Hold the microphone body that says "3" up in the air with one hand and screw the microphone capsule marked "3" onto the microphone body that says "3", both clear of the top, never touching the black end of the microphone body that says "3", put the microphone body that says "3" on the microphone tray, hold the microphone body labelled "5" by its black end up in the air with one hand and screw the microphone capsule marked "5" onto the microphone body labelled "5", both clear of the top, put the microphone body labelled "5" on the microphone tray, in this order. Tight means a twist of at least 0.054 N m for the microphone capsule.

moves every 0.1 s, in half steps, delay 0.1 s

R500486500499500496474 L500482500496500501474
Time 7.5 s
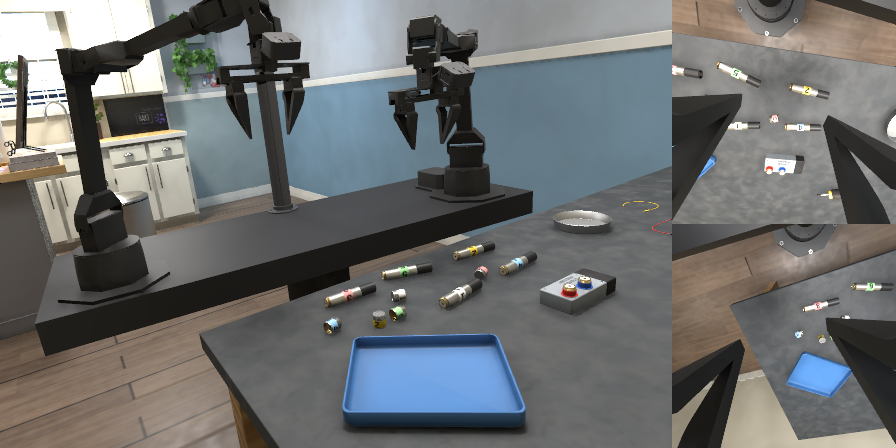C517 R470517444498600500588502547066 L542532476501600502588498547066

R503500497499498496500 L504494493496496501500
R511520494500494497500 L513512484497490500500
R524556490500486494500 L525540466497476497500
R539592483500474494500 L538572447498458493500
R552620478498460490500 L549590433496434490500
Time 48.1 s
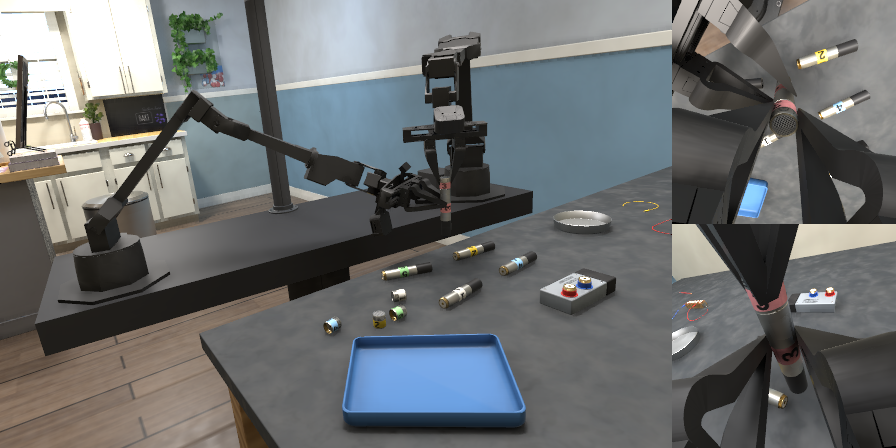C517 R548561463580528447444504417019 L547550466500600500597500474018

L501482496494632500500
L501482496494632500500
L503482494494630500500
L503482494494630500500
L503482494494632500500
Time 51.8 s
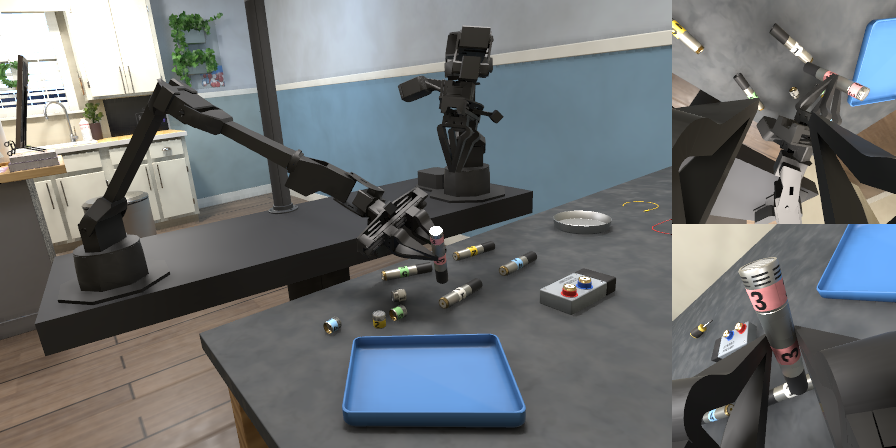C517 R533568413563548439422544455019 L546539443479597486461479410041

R474504366583560472500
R477510377587564471500
R482508387592566469500
R485508396594568469500
R489512405594566469500
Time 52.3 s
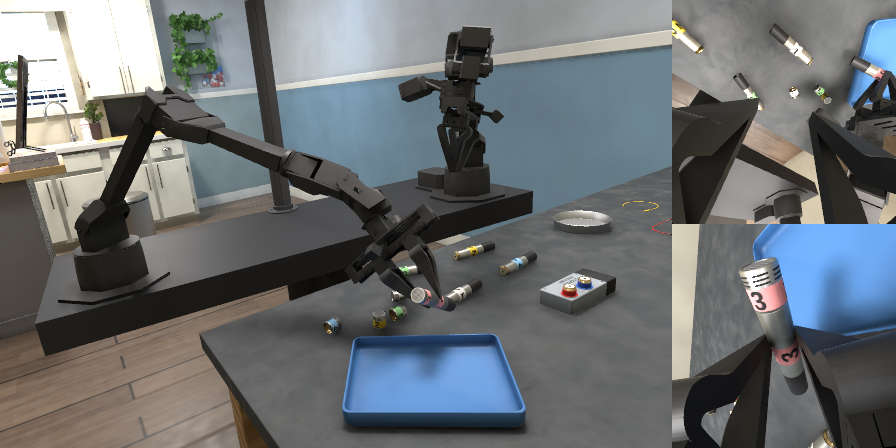C517 R526575388547573450424563519019 L546539442479597486461479410041

R493522421582558471500
R499532441565546477500
R504532465541530484500
R508522486
R513504496506504491500
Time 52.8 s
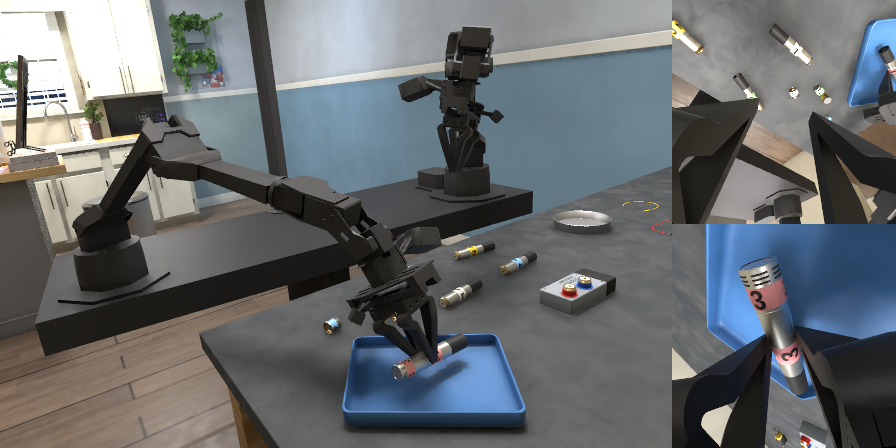C517 R522586374543587476450546574019 L546539442479597486461479410041

R514486497
R511480494
R508480494497500494500
R508480494
hold
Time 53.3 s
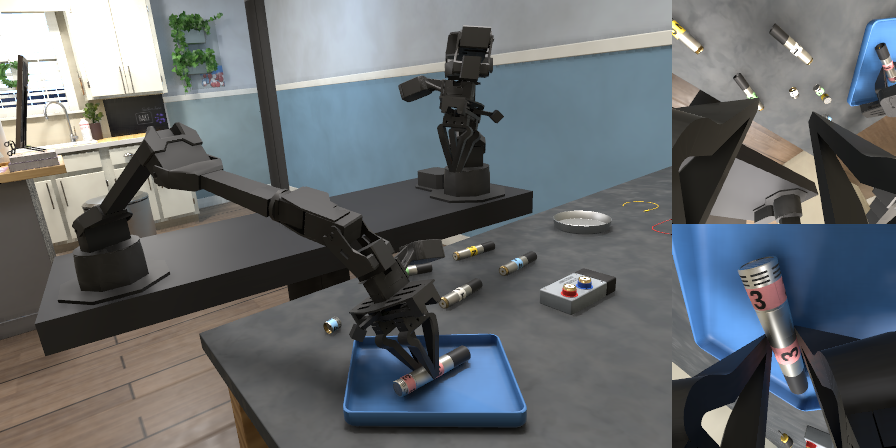C517 R522589374544587478453544576019 L546539442479597486461479410041

hold
R510472490496500496511
R511466486
R510470487496500496500
R508466489
R506442500494500492500
R503414514497504489500
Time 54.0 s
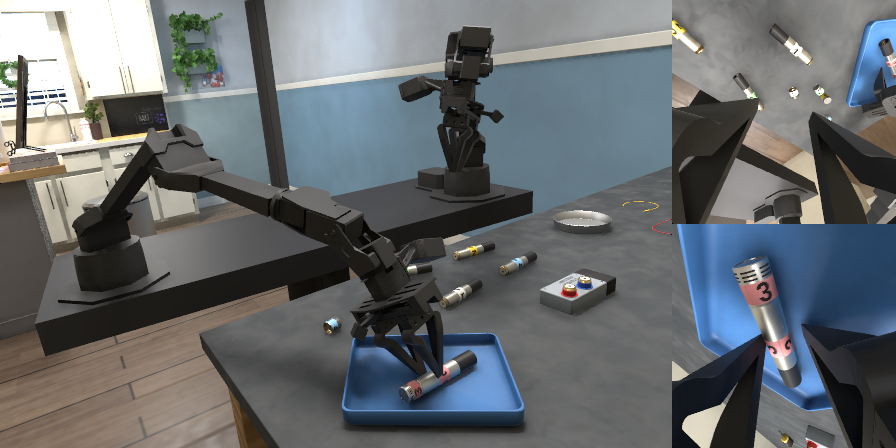C517 R523589373544587478452544576030 L546539442479597486461479410041

R498392534513524484500
R499378552529550478500
R505384572546574475500
R511404586556588474510
R515420596562594477500
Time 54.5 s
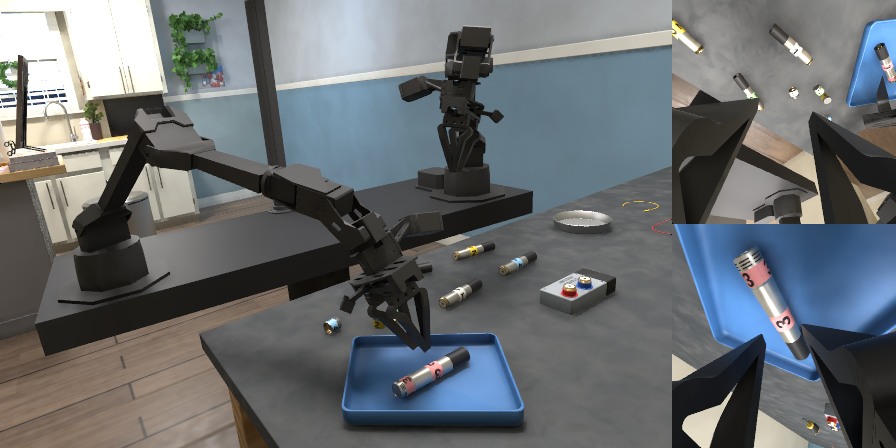C517 R520580379544587480475534591030 L546539442479597486461479410041

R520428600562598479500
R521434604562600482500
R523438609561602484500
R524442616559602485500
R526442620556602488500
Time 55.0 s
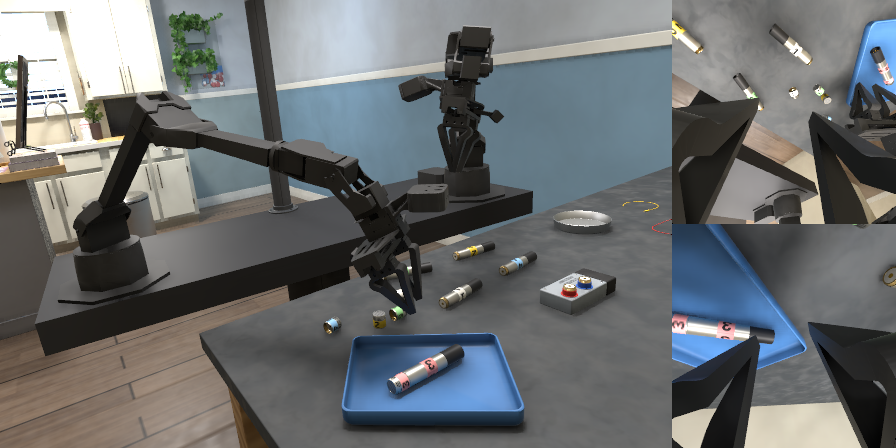C517 R522576398541590489546490588040 L546539442479597486461479410041

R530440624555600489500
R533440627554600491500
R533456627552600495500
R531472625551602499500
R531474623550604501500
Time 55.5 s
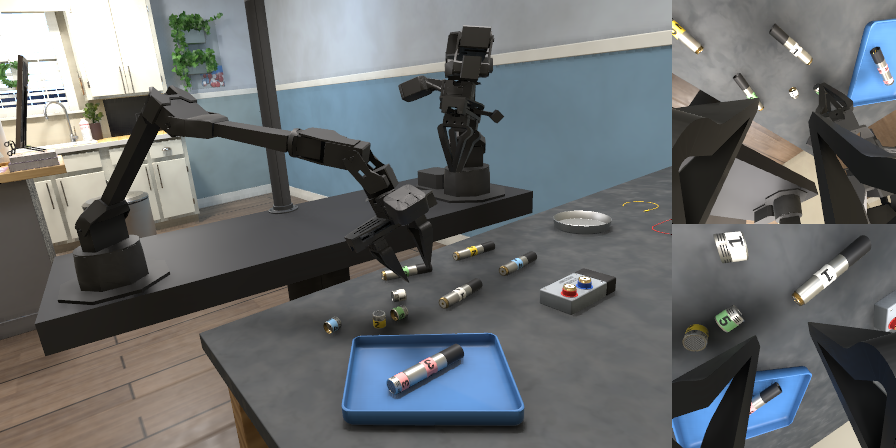C517 R526575421537593496591465524040 L546539442479597486461479410041

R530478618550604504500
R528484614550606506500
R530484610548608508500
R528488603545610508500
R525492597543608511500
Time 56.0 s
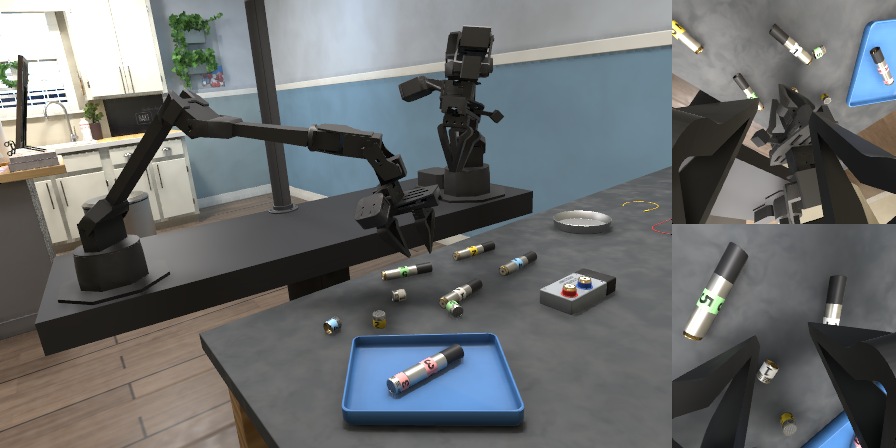C517 R530576443531595503578477443040 L546539442479597486461479410041

R524498585538598509500
R521502568531582508500
R515508545518556504500
R510512527510530501500
R509504514
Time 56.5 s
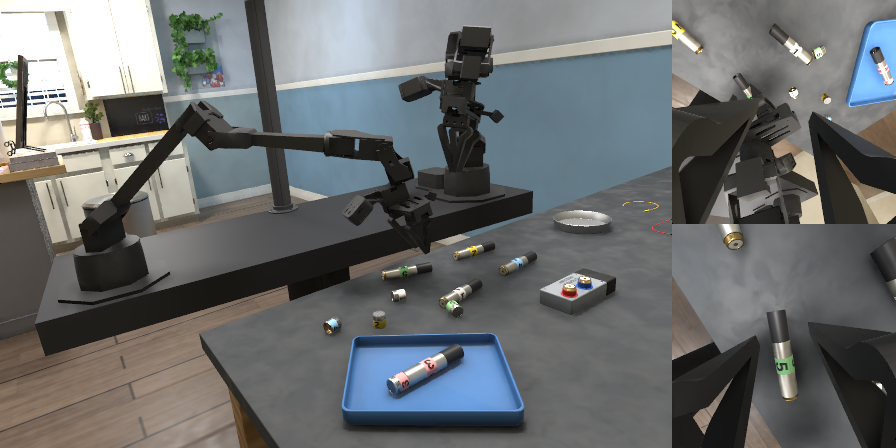C517 R532581459525596508526502403040 L546539442479597486461479410041

hold
hold
hold
R507496504
R507510504499500496500
R507522504
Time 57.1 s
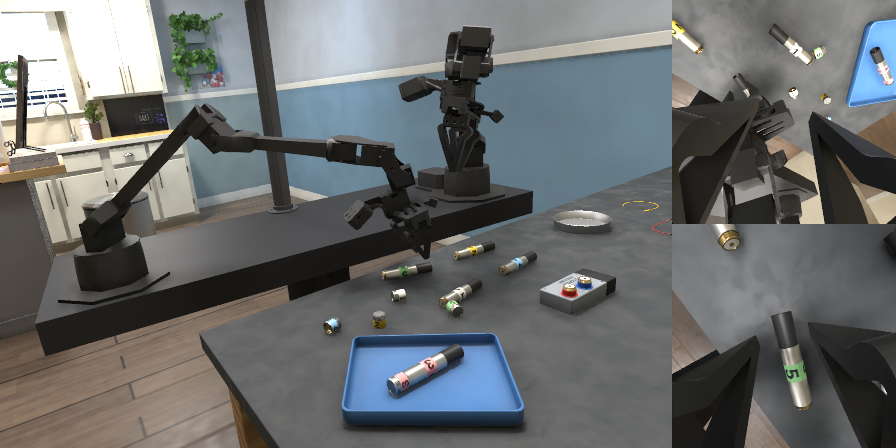C517 R533583460525596509521503402040 L546539442479597486461479410041

R506528506
R504522507500500497500
R504512507
hold
R506492508500500497500
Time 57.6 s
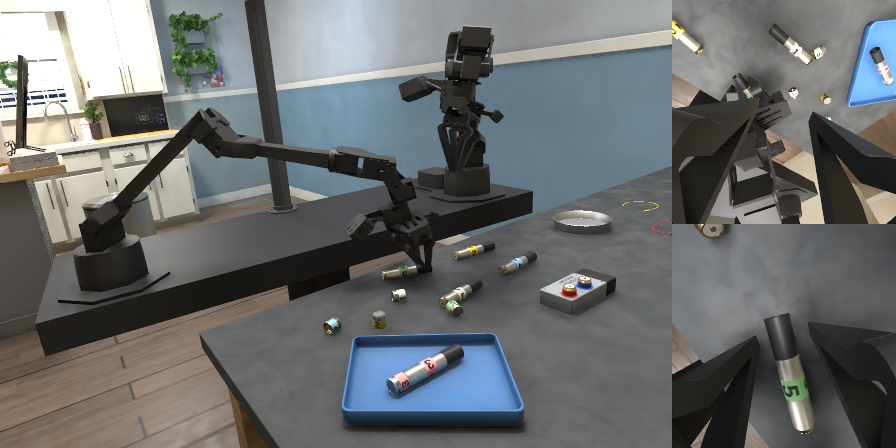C517 R533590459525596508521503402040 L546539442479597486461479410041

hold
R506486508500500497460
hold
R507484507
hold
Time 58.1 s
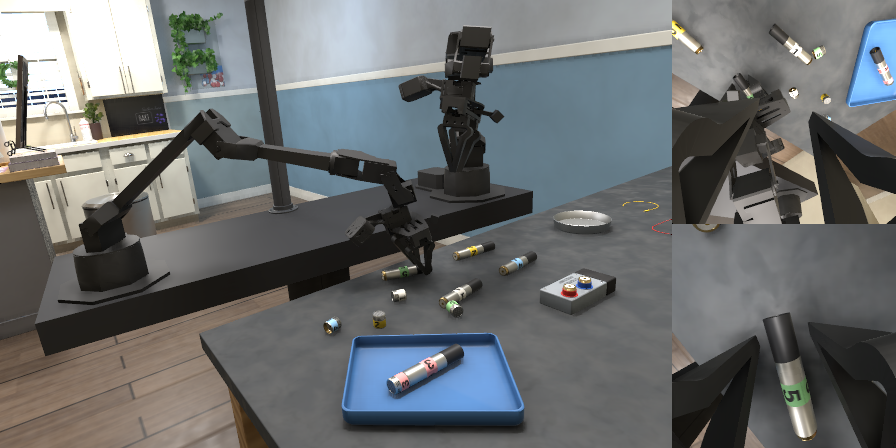C517 R533591460525597508521503402040 L546539442479597486461479410041

hold
hold
hold
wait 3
R514442505496494490500 L487490487496496504500
R516406504487486487500 L471504478496492507500
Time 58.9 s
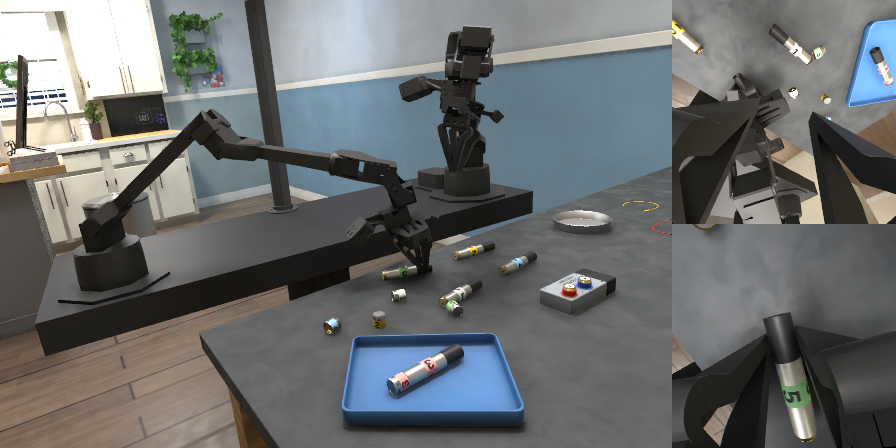C517 R533591460524597508521503402019 L546539442479597486461479410041

R504384504469466489500 L449528458497486511500
R493368504450444488500 L426548444497478517500
R479368510433428488500 L409564433499468527500
R461390515426420490500 L402574429500456534500
R449410518429424492500 L403578425503442542500
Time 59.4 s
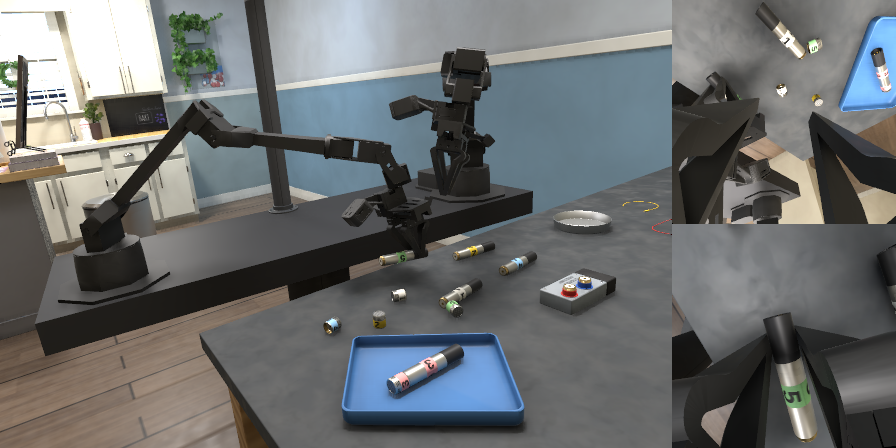C517 R530582459524597493543483412019 L538549435474595486474479406041

R445422516439434491500 L406580422505430549500
R451432511456454491500 L410582426508418555500
R462442508472470492500 L416580432509414559500
R479450505484484490500 L429572444509418556500
L446564458508428549500
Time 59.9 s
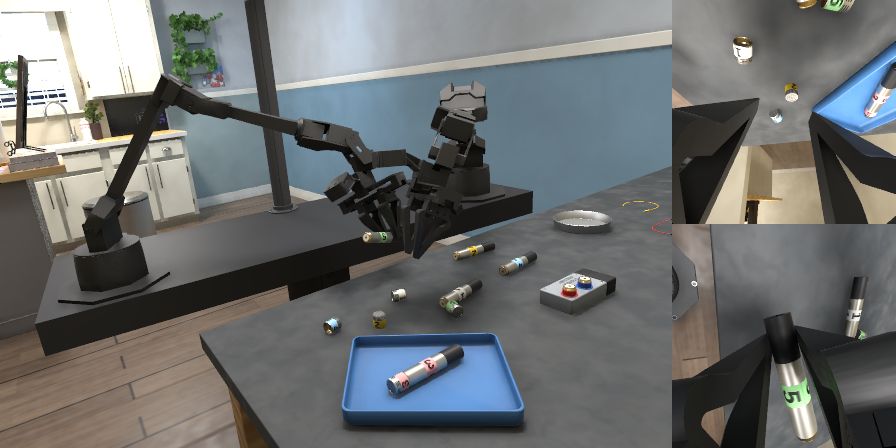C517 R519575462531590469573456447019 L521569422455586474528486405041

L463546472505450535500
L476526482502470521500
L484508490
hold
hold
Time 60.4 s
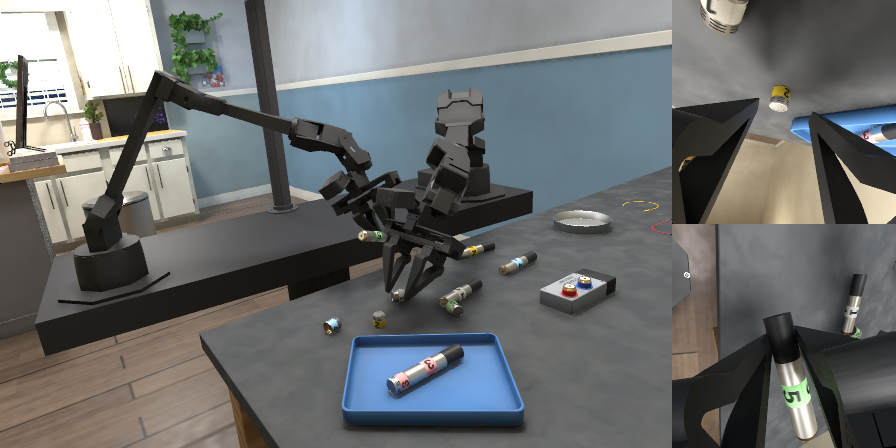C517 R517575461532589466574455451019 L515582416448577463560501420041

hold
L511454494489508497500
L532426490479518488500
L558406489466540469500
L579384485454558453500
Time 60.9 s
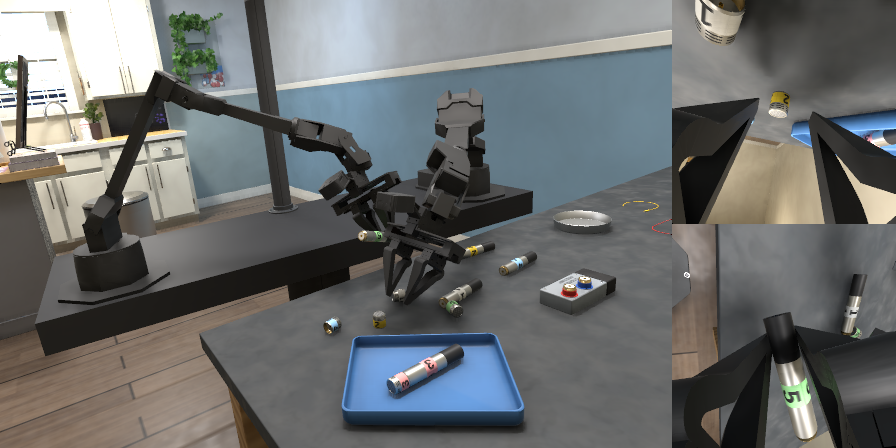C517 R517575461532589466574455451019 L516583417449578464557499418041

L583380483446572441500
L573390485444580434500
L554400488447588431500
L538414490451592430500
L532446493457594430500
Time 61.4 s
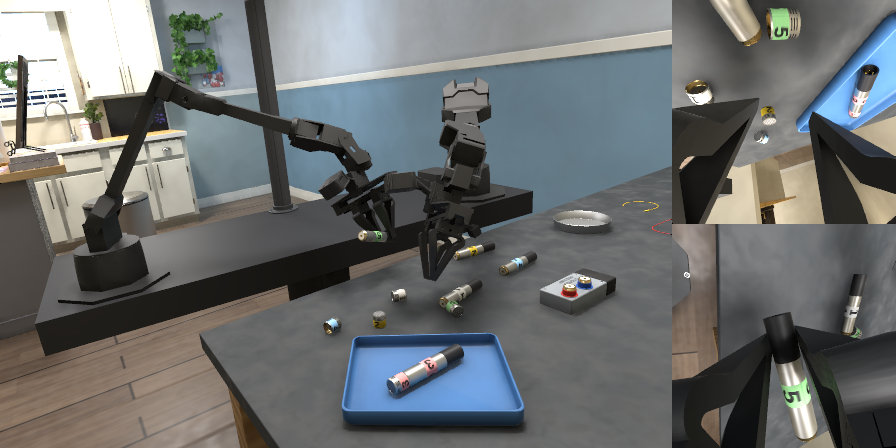C517 R517575461532589466574455451019 L530575416462585464503462408041

L527478495465594430500
L523500500471594430500
L521512501476594430500
L517522500481586437500
L513524498485572444500
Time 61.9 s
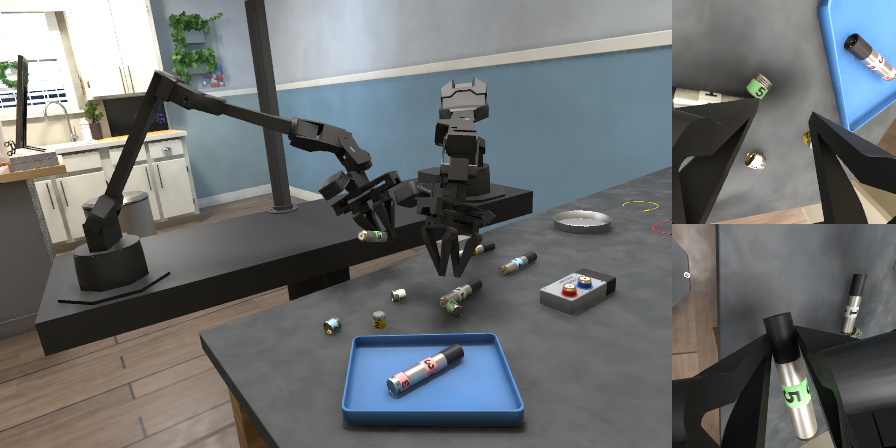C517 R517575461532589466575455451019 L537576417482591463429462441041

L507520498488552461500
L501514496491534475500
hold
L496494496
hold
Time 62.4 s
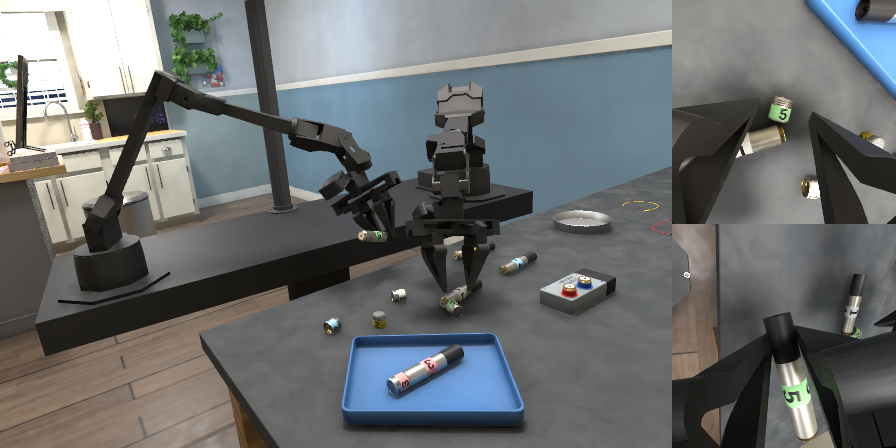C517 R517575461532589466575455451019 L540582417494592462406482472041

hold
L490496496
L487508496497500500500
L486520495
L483524495
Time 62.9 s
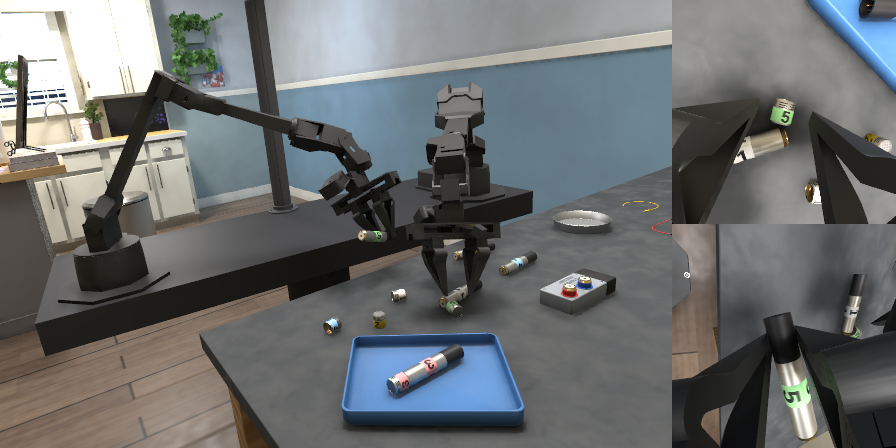C517 R517575461532589466575455451019 L540584417494592462405483473041

L483514492
L484502490493500502500
hold
L489482489493500502460
hold
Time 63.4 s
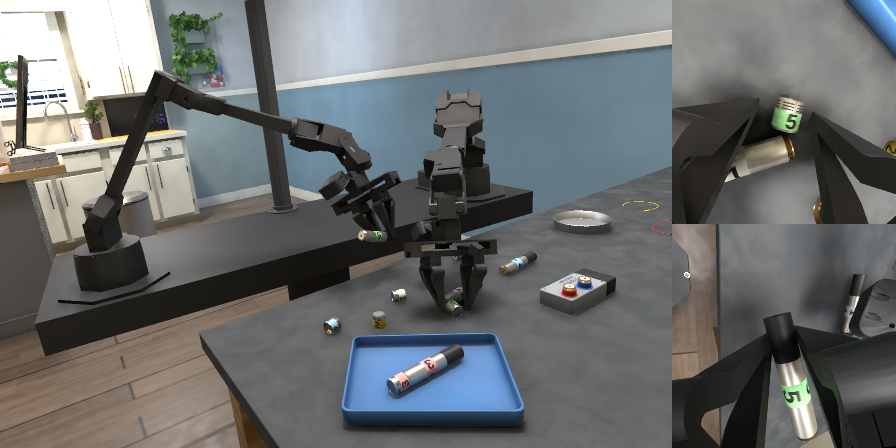C517 R517575461532589467575455451019 L539591417495593463405484473041

L491482494
hold
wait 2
R523464505491492494500 L496438487493494507500
R538470507479484499500 L501404484496486513500
R558468509456468505500 L506394494512462528500
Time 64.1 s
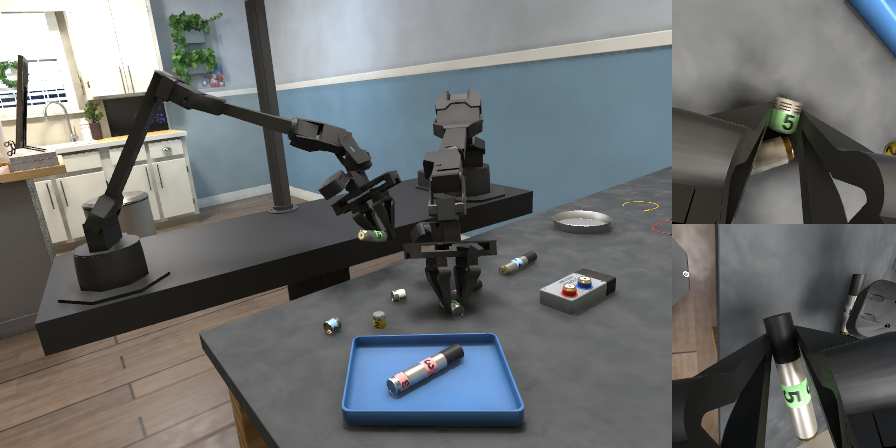C517 R517574461532588465575454453019 L539591417495593464406484472019

R571472513436456511500 L511394506527436541500
R575464515422448514500 L519404524543416550500
R575458515417444514500 L520416545554408553500
R572454509412442512500 L516396555554406553500
R572452506411442514500 L509376559556406552500
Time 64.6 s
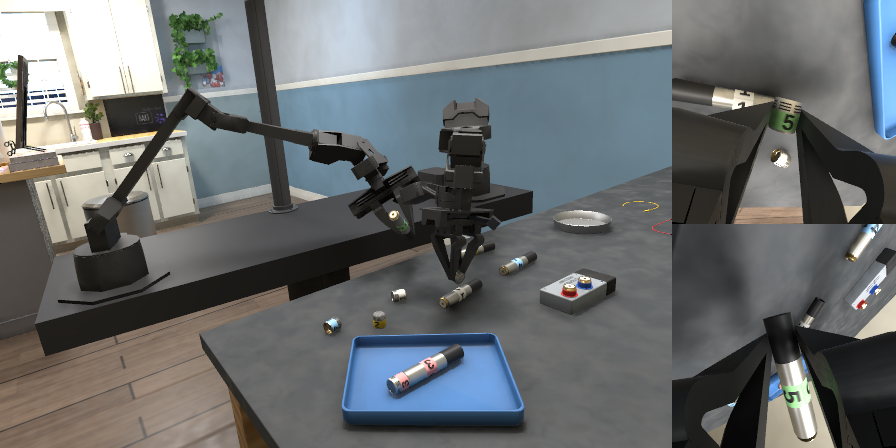C517 R528573462537572440589454500019 L540577422482597484437476426019

R572450506410442512500 L505378561556408549500
R575450509412442512500 L502382558561408546500
R574448508421448510500 L504390554564410543500
R574450505431454508500 L502388549570412540500
R564452503449466503500 L503384540571414539500
